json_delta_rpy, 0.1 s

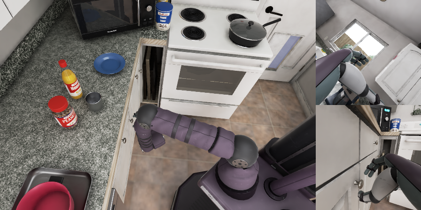R 136 -748 560, 22 -68 -70, -64 -64 42, 48, tips 16 9 140, 24 71 140, 6 73 140, -9 32 70, -22 32 63. L 536 54 1343, 22 -97 10, -92 -24 -30, 114, tips 15 24 137, 21 -109 141, 4 -109 141, -13 -110 136, -28 -111 118. Camera 484 -218 1632, -42 -41 -81, -76 65 6

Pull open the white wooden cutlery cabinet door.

{"right": {"position": {"x": 2.2, "y": -5.5, "z": -5.7}, "grip": 0.37, "thumb": {"thumb_x": 0.0, "thumb_y": 1.5, "thumb_z": 0.0}, "index": {"index_x": 0.0, "index_y": -2.6, "index_z": 0.0}, "middle": {"middle_x": 0.0, "middle_y": -1.5, "middle_z": 0.0}}}
